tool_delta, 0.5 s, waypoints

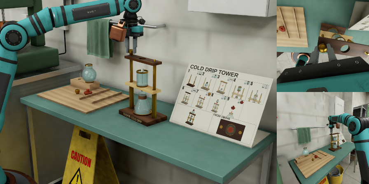R -36 363 1759, 0 100 0, 90 0 -44, 26. Camera 1466, 0 31 95, 100 0 0

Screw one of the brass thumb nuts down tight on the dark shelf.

R502500500500500535474
